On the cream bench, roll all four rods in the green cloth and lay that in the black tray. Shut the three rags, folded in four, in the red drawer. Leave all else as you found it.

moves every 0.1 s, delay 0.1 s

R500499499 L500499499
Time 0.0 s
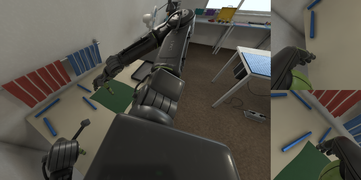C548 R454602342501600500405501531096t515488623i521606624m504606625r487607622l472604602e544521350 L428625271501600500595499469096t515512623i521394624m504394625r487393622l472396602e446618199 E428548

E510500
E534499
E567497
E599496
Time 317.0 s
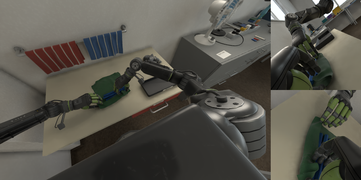C558 R481632333498600499410498457037t515521624i521572626m504573625r488574621l473576609e572592322 L444633308552582524426557465024t515472624i521435625m504433625r487433622l472431609e376565234 E474557

Rt500504500i500494500m500495500r500495500l500496500 Lt500497500i500505500m500505500r500505500l500505500
R502500499t500504500i500494500m500495500r500495500l500496500 L502499499t500496500i500506500m500506500r500505500l500505500
R502500499t500504500i500494500m500495500r500495500l500496500 L501499499t500495500i500505500m500505500r500505500l500505500
Rt500505500i500494500m500495500r500495500l500495500 Li500505500m500505500r500505500l500505500
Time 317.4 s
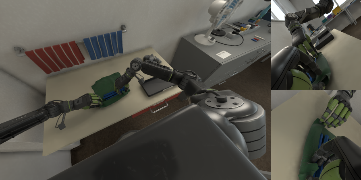C558 R481632332498600499410498457027t515525625i521566626m504568625r488568621l473572609e572592322 L445633308552582524426557465014t515469624i521441625m504438625r487439622l472437609e376565234 E474557

Rt500505500i500494500m500495500r500495500l500495500 Lt500496500i500506500m500505500r500505500l500505500
Rt500506500i500493500m500495500r500495500l500495500 Lt499495500i500506500m500505500r500505500l501505500
Rt500506499i500493499m500495500r500495500l500495500 Lt499495500i500506499m500505500r500505500l501505500
Rt500506500i500492499m500495500r500495500l500495500 Lt500495500i500506499m500505500r500506500l500505500
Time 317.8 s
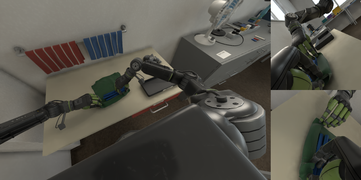C558 R481632332498600499410498457017t515529625i521560626m504562625r488562622l473566609e572592322 L445633308552582524426557465003t515463625i521447626m504444626r487445622l472443609e376565234 E474557

Rt500506500i501493499m500495500r500495500l500495500 Lt500494500m500505500r500506500l500505500
Rt501500500i500494500m500495500r500495500l500495500 Lt500493500m500506500r500505500l500505500
Ri500494499m500495500r500495500l500495500 Lt500492499i500502499
Ri500494499m500495500r500495500l500495500 Lt501491497i500505498m500502499
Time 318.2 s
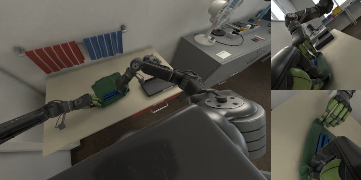C558 R481632332498600499410498457007t514533625i521553626m504556625r488556622l473560609e572592322 L445633308552582524426557465000t514461626i521450625m504450626r487451622l472449609e376565234 E474557

Ri500494498m500495500r500495500l500495500 Lt502483493i499509496m500504497
Rm500495500r500495500l500494500 Lt503473490i498513495m500508496
Rt501506499i499497499m500499500r500496500l500494500 Lt504472490i498512495
Rt501514496i499493497m501498498
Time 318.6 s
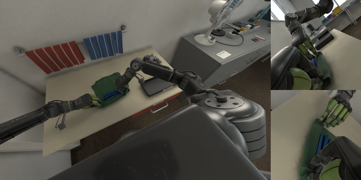C558 R481632332498600499410498457003t515531625i521550625m504549625r488550622l473554610e572592322 L445633308552582524426557465000t513459625i521453624m504451625r487453622l472451609e376565234 E474557

Rt502522493i499489496m501497498 Lm502508496
Rt501514496i499492497m500498499
Rt501509497i499493497
Rt502510497i498491496m500498499 Li499513494
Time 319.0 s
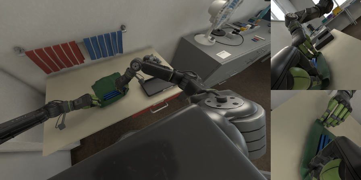C558 R481632332498600499410498457000t514539623i522549625m504547624r488547622l473549610e572592322 L445633308552582524426557465000t512457625i520452625m503451626r487453622l472451609e376565234 E474557

hold
Rt503513496i499491496
Rt503514495i499491496m500498499 Li494512495
Rt503515495i499490496m500497499 L500498500t502474489i493511495
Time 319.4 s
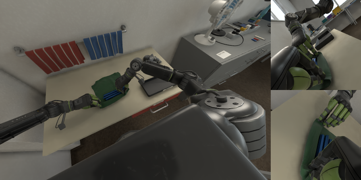C558 R481632332498600499410498457000t513538623i521548625m504547624r488547622l473549609e572592322 L445633308552582524426557465000t516457625i526452625m503451626r487453622l472451609e376565234 E474557

R501496502500500501500t504517494i498490496 L500494504499500502500
R501492504499500503500t504518494i498489496 L499490508498500504500i496513494
R501489505498501504500t504518493i497489495m501496498 L499488510498500505500i499515493
R502490505499501504500t504519493i498487494 L499489509498500506500
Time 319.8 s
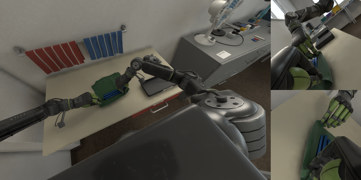C558 R481631333496600498410496457000t513539623i521548625m504547624r488547622l473549609e573591322 L444631310550584523424555464000t511455625i518449626m503450627r487453622l472451609e376562236 E474557

R502493503499500503500 L500492505
Lt505478491i495511495
hold
R500499499
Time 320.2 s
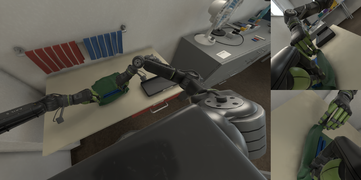C558 R481628334492600496410491458000t513540623i519549625m505547625r488547622l473549609e574591322 L444628312545587521422550463000t512453624i525454624m503449628r487453622l472451609e376558238 E474557

hold
L500499500
R500498502 L499498502
R499497505500499501500 L498497505499499501500
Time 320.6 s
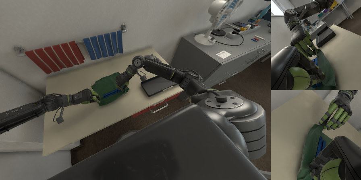C558 R481628334492600496410491458000t513540623i519549625m505547625r488547622l473549609e574591322 L444628312545586522422550463000t512453624i525454624m503448628r487453622l472451609e376558238 E474557

R497497509499499502500 L497497509
R496497512499498503500 L497497512499498501500
R495497514499498503500 L496497514499498501500
R495498515499498502500 L494498516499498502500
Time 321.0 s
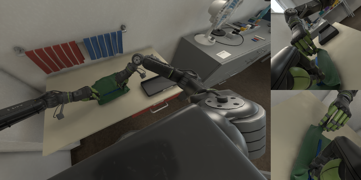C558 R479628339489599495411488456000t513540623i519549625m505547625r488547622l473549609e571591323 L442628317544587521422549461000t512453624i525454624m503448628r487453622l472451609e377557241 E474557

R494500516500498501500 L495500517499498503500
R494502516500497500500 L495502517498498504500
R494505515500497500500 L495504516498497504500
R494507514501498500500 L495506515499497503500
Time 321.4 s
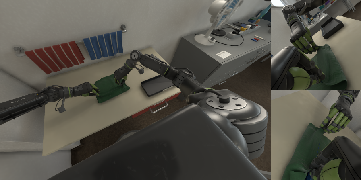C558 R476628346488599493413486453000t513540623i519549625m505547625r488547622l473549609e566590325 L439629325539590520421544457000t512453624i525454624m503448628r487453622l472451609e379556246 E474557

R496508512501498500500 L496508512
R498508509 L497508509500498500500
R498507505 L498506506
R499505503 L499504504
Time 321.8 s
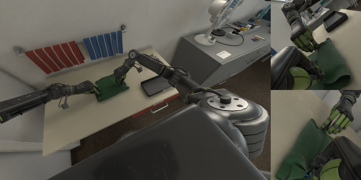C558 R474632351488599493414486450000t513540623i519549625m505547625r488547622l473549609e560590326 L437632330537591521422542454000t512453624i525454624m503448628r487453622l472451609e382558250 E474557

R500504501 L500503501
hold
hold
R502503498
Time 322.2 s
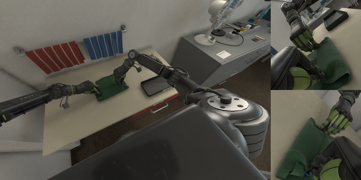C558 R474633352488599494414486451000t513540623i519549625m505547625r488547622l473549609e558590326 L437633331537590521422543454000t512453624i525454624m503448628r487453622l472451609e383559252 E474557

hold
R502503499500499499500 L500499500
R501503501 L500499501500499501500
R501503502 L499499501
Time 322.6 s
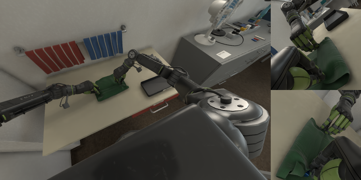C558 R474633352488599494415487450000t513540623i519549625m505547625r488547622l473549609e558590326 L437633331537591521422542454000t512453624i525454624m503448628r487453622l472451609e383559252 E474557

R501503504499500500500 L500500502
R501504505 L499500502
R501505505 L500500502
R501506505 L500501502
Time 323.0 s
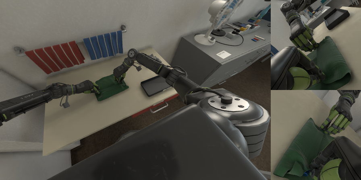C558 R473633354488599492415486450000t513540623i519549625m505547625r488547622l473549609e556590327 L436633332536591521422542454000t512453624i525453624m503448628r487453622l472451609e383559252 E474557

R501507503 L500502502
R502508501 L499501502
R502508500
hold
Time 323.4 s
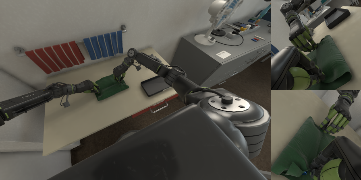C558 R473633356488599493415485450000t513540623i519548625m505547625r488547622l473549609e555589327 L436634333536591521422542454000t512453624i525454624m503448628r487453622l472451609e384560253 E474557

hold
hold
L500500499
hold
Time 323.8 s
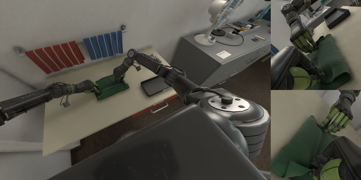C558 R473634356488599493415486450000t513540623i519549625m505547625r488547622l473549609e554590327 L436634333536591521422542454000t512453624i525454624m503448628r487453622l472451609e384560253 E474557

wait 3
Rt504515494i500489495m500497498r500501500l499501500 Lt505482493i495508497m502509495r500499500l500498500
R503501499t503504498i501499499m499506500r499508500l500505500 Lt504497498i497499500m501500497r500493500l499495500
R503500500t502492501i501512501m499518503r500515500l499515500 L499499500t503514501i498487501m500491498r500485500l499485501
Rt502487501i501516501m500513501r500517500l500517500 Lt504519501i500487500m500488498r500483500l500483501
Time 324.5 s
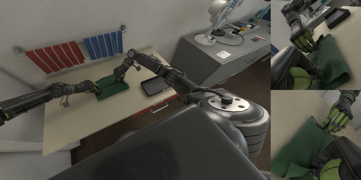C558 R473634356488599493415486450000t513541623i519549625m504548625r487549622l472551609e555590327 L436634333536591521422542454000t511452624i522452625m504446628r487451622l472449609e384560253 E474557

R502499500t502486502i501517501m500512500r501511500 L500498499t504521500i499482500m501488498l501488500
Rt500492501i501510500m500505499r500506500l500507500 L500497499t502512499m501493499l501494499
Rt500498500i501503499 Lt500504500i499494501r500498500l500497499
Rl500501500 Li500499500
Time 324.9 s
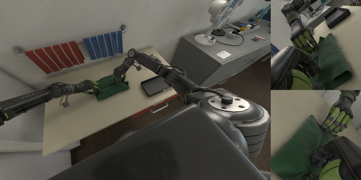C558 R473634356488599493415486450023t515527625i521566626m504564625r488565622l472567609e555589327 L436634333536591521422542454023t515472624i521435625m504434625r487435622l472434610e383560253 E474557

Ri500499500 Li500501500m500501500l500499500
hold
hold
R501495500500501500500t500488500i500512500m500512500r500511500l500512500 L498495500500500501500t500512499i500488500m500488500r500490500l500488500
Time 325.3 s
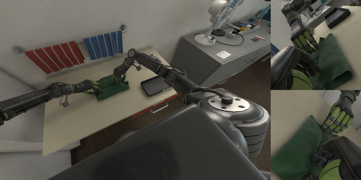C558 R473634356488599493415486450023t515528624i521566625m504565626r487566622l472568610e555589327 L435634333536591521422542454024t515473625i521434625m504434625r487434622l472432609e383560253 E474557

R500491502501502499500t500484500i500515500m500514500l500513500 L496491502499500503500t500515499i500485500m500485500r500489500l500484500
R500485505501503499500m500514500r500511500l501512499 L493486504498501504500t500514500m500486500r500489500
R499482507501505499500r500508500l500507499 L491482506497501506500t500507500r500491500
R498481513502508498500i500502500 L489482512494499509500i500498500
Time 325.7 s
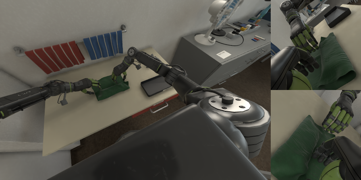C558 R473631357489599494413487452049t515515624i521579626m504578626r487577622l473580609e555588328 L433631334533592520420538454050t515485624i521421625m504421625r487424622l472418609e383556254 E474557

R496483517502510497500 L490483517492497511500
R493486520501512497500 L492486519492495511500
R491490521501513497500 L494490518493493511500
R491493520501512497500 L497493515494492510500
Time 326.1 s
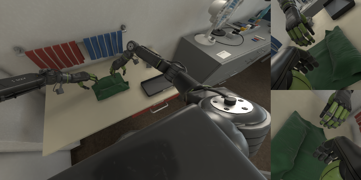C558 R471624365493600497407492465054t515512624i521581626m504581626r487582622l472584609e553584330 L428624341518598511418521447054t515488624i521419625m504419625r487418622l472416609e388543261 E474557

R492495517501510497500 L500495512496492508500e513488513
R493497513501507498500 L502496509497493505500e509495509
R495498509501505499500 L502498505498495504500e507497507
R497499503 L501499502
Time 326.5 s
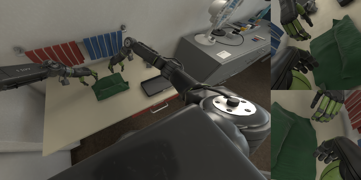C558 R468623373497600499402496480054t515512624i521581626m504581626r487582622l472584609e548581332 L427623346506600504423507437054t515488624i521419625m504419625r487418622l472416609e394537267 E474557

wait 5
L501499499
hold
hold
R499499500500498500500t500506500i500495500m500495500r500495500l500494500 L500500500500502500500t500495500i500505500m500505500r500505500l500505500
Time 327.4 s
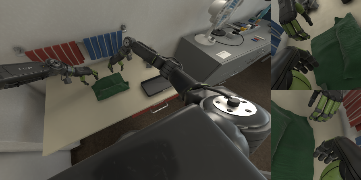C558 R467623374497600499402497482054t515512624i521581626m504581626r487582622l472584609e547580332 L427623347504600504424505436054t515488624i521419625m504419625r487418622l472416609e395536268 E474557

R497500500500496500500 L498501501499504500500e502511504
R495502501500493500500i500495500m500494500r500495500l500494500 L495504503499506501500e502519505
R494505501500490500500t500501500i500499500m500499500r500496500l500497500 L494508504499508501500t500494500i500502500m500501500
R494511502501490499500t500505499i500497499m500498499 L494512504499509501500t500501500i500501500
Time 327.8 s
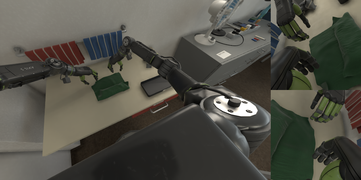C558 R466623375497600499403497476044t515517624i521576626m504576626r487577622l472578609e543579332 L426624348503600503420504440045t515484624i521423625m504423625r487423622l472421609e395540269 E474557

R495514501501490499500t500503500i500498500m500498500 L495513504499508501500t500495500i500503500m500501500
R497517499500491500500t500505499i500496499m500497499l500499500 L497515503500505501500t500501500i500499500
R498516498500494500500t500498500i500501500m500501500 L499516501500503500500i500499500
R499515499501496500500t500506500i500497500m500498500 L500515500500502500500
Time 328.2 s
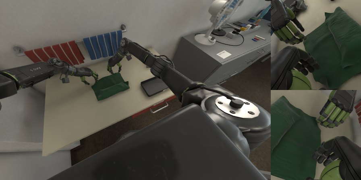C558 R464629376497600499408497462038t515521624i521574625m504574625r487575622l472577609e534577332 L424630350502600501414503449041t515480624i521425625m504424625r487423622l472421609e399548272 E474557

R500513499t500499501i500501501m500500501 L500513499
R501510498500499500500m500499500 L500509499t500501500
R501507498i500501500 L501505499
Rt500498500 L501502499
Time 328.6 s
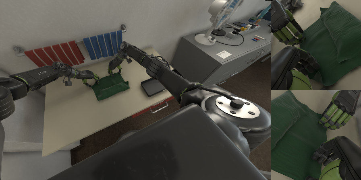C558 R463636376497600499409497458036t515522624i521573626m504573626r487575622l473576609e529577330 L424636350503600501413503451043t515482624i521424625m504424625r487423622l472421609e401554274 E474557

Rt499498500
hold
Rt499497500
R501502498t499503500i500495500m500495500r500494500l500494500 Lt500495500i500505500m500504500r500506500l500505500
L501500500
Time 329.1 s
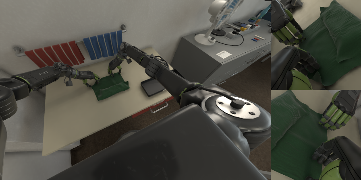C558 R463636376498600499409497458037t516522624i521573625m504573625r487575622l473576609e527576331 L424636351503600501413503451044t515483624i521424625m504424625r487423622l472421609e401554274 E474557

R500502497i500495500r500494500l500494500 L502500500i500505500m500504500r500506500l500505500
R499502497t500503500i500495500m500495500r500494500l500495500 L503500500t500496500i500505500m500504500r500506500l500505500
R498502497t500504500i500495500r500494500l500495500 L503500501t500496500i500505500m500504500r500506500l500505500
R498502497i500495500m500495500r500494500l500495500 L503500501t500495500i500505500m500504500r500506500l500505500
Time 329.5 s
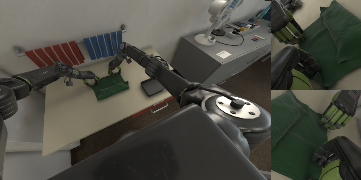C558 R463636376498600499409498458031t515522624i521568625m504568625r487567622l472569609e527576331 L424636351502600501413502451036t515480624i521430625m504429625r487430622l472427609e402554275 E474557

R499502497t500499500i500495500m500495500r500494500l500495500 L504500500t500495500i500505500m500504500r500506500l501505500
R499502496t500499500i500495500m500495500r500494500l500495500 L504500500t500494500i500505500m500504500r500506500l501505500
R499502496i500495500m500495500r500494500l500495500 L504500501t500494500i500505500m500504500r500506500l500505500
R499502497i500495500m500495500r500494500l500496500 L504500501t500494500i500505500m500504500r500506500l500505500
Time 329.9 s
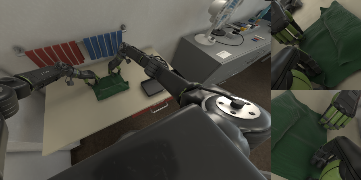C558 R462636376498600499409498458026t515521624i521561625m504562625r487560622l472563609e527576331 L425636351502600501413502451027t515476625i521436625m504434625r487438622l473433609e402554275 E474557

R499502497i500495500m500495500r500494500l500496500 Lt500493500i500505500m500504501r500506500l500505500
R499501497i500494500m500495500r500494500l500496500 L503500500t500493499i500505500m500504500r500506499l500505500
R499501496i500494500m500495500r500494499l500496500 L504500501t500492499i500505500m500505500r500506499l500505500
R498501496i500494500m500495500r500494499l500495500 L504500501t500493500i500506500m500506500r500506500l500505500
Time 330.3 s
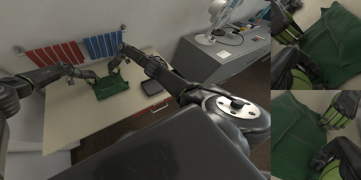C558 R461636375498600499409498458022t515519624i521555626m504556625r487552622l472558609e526576330 L426636352502600501413502451015t515471625i521442626m504439626r487445622l472440609e403555276 E474557

Ri500494499m500495500l500495500 L503500500t500495500i500506500r500505500l500505500
Ri500495499m500495500l500495500 Lt500494500i500506500m500505500r500505500l500505500
R500501498t500507500m500499500l500495500 Lt500492499i500507498m500506499l500505500
Rt501515498i499495498m500498499l500497500 Lt500492499l500506500
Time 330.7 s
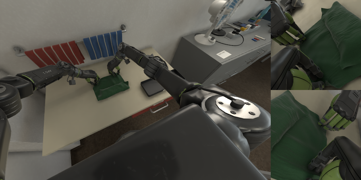C558 R460636375498600499409498458015t515519624i521548625m504550625r487547621l472552609e526576330 L427636353502600501413502451005t515466625i521447626m504445626r487452622l472446609e404555276 E474557

Rt502524495i499492496m501497497 Lt500492499m500505500
Rt502526493i498489495m501494497 Lt500491499m500505500
Lm500505500
R501500498 Lt501490499
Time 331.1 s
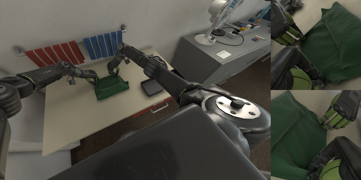C558 R460636375498600499409498458000t516532623i522545624m505547624r487547621l472549609e526576330 L428636353502600501413503451000t514463626i521454624m504448626r487453622l472451609e404555276 E474557

Rt502518494i496491496m500494498 L500501499t501489497i500502500m500504498
Ri495492496 Lt502481493i499506497m500506496
Lt503472489i498511495m501510495
Rt502518494 Lt503472489i498513494
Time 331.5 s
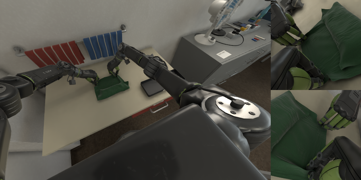C558 R460636375498600499409497458000t515534623i524545624m504546624r487547621l472549609e526576330 L428636353503600501413503451000t514460626i522452625m504450627r487453622l472452609e404555276 E474557

Rt503519494i499490495 Lt504474490
Ri500488495
hold
hold
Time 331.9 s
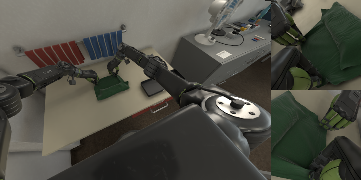C558 R460636375497600499409497458000t514535623i520548625m504546624r487547621l472549609e526576330 L428636353503600501413503451000t513457625i517449625m505452626r487453622l472452609e404555276 E474557

R502497498499500502500 L499497498501501499500
R503493497498500503500 L499494497502502497500
R505487495498500505500 L500489495503502495500
R506483493497500507500 L501485493503502494500
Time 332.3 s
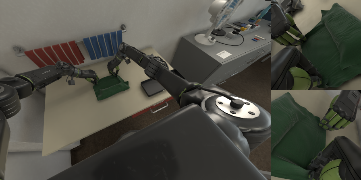C558 R460635374495600497410495458000t514535623i522546624m504546625r487547621l472549609e528577330 L428635352505600502412505452000t513457625i517449625m505451626r487453622l472452609e403555275 E474557

R508480491496500508500e522504503 L502482491504502494500
R508479489496500508500 L503482490504503493500
R508479487497500508500 L504483489504503493500
R508481486497500507500 L505484488503502493500
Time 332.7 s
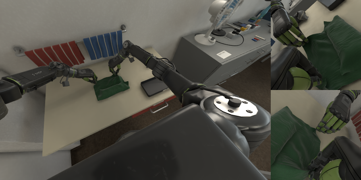C558 R463627371484598493411483458000t514535623i522546624m504546625r487547621l472549609e539581331 L428629349514599508412516456000t513457625i517449625m505451626r487453622l472452609e397553270 E474557

R509483484497500505500 L506485486503502494500t502500499i504500500m499498499r500496500l501496500
R510484482497500504500 L507486485502501495500t502501499
R511486481498500504500 L507488484502500496500i504499500m499498499l500496500
R511488481498500503500 L508490484502500496500t501498499i501501500
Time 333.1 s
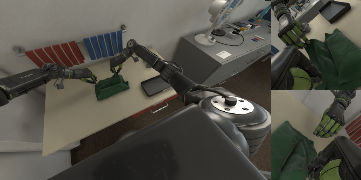C558 R466620364476596489413473459000t514535623i522546624m504546625r487547621l472549609e549585330 L431623344523597511412526459000t514458625i520448626m504450626r487451621l473449609e390551264 E474557

R510491482499500502500 L508492485501500497500t501495498i500502499m500501500
R508492485499499502500 L507493487500500498500i499503499
R506495488 L505495490
R505497491 L503497493t501496499m500501499
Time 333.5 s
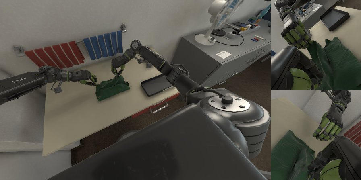C558 R470616357472595487414469459000t514535623i522546624m504546625r487547621l472549609e558588327 L435619338527595513414530459000t514457624i521448626m504449626r487450622l472447609e386549258 E474557

L502499495i500503499
R501498498 Lm500501499
hold
hold
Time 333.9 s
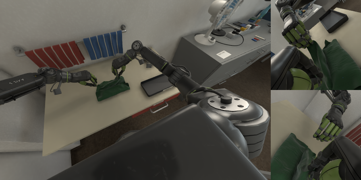C558 R471615354472595487414469459000t514535623i522546624m504546625r487547621l472549609e560589327 L435619336528595513414530459000t514457624i521448626m504450625r487450622l472447609e385548257 E474557

hold
L501499502r500499500
L502500506500500502500t501503500i500496501m500495501r500493501l499494501
L503503510498500504500t501516501i501486502m500486501r500486501l499485501
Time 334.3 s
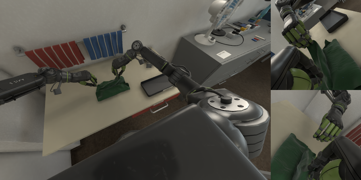C558 R471615354472595486414469459000t514535623i522546624m504546625r487547621l472549609e560589327 L435619337528595513414530459000t514457624i521448626m504450625r487449622l472447609e385548257 E474557

L503505514497500506500t501523501i500479501m499477501r500476500l500478500
L503508516497500507500t500523500i500479499m501482500l501480499
L504510516497500508500t500514499m501487499r500488499l501488499
L505513515496500509500m501494499r500495500l501495499
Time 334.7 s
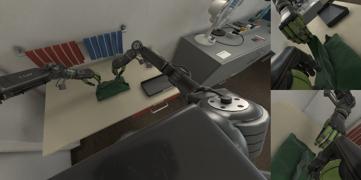C558 R471615354472595486414469459000t514535623i522546624m504546625r487547621l472549609e560589327 L436622343520598509412522459033t515477625i522430627m503430626r487428622l472427610e391547264 E474557

L506514513496500510500t500501500i499499500
L505516510497500509500
L504518508497500507500
L502518503498500504500i500500499
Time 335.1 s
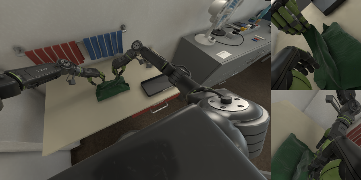C558 R471615354472595486414469459000t514535623i522546624m504546625r487547621l472549609e560589326 L438629348507600503410507458044t515483624i521424626m504424625r487423622l473422609e400548273 E474557

L501516500
L500511499
L500507498
L500503498
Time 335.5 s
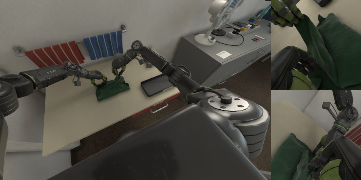C558 R471615354472595486414469459000t514535623i522546624m504546625r487547621l472549609e560589326 L438636350503600501409503458044t515483624i521424625m504424625r487423622l473422609e404552276 E474557

hold
hold
hold
hold
Lt500495500i500504500m500505500r500506500l500506500
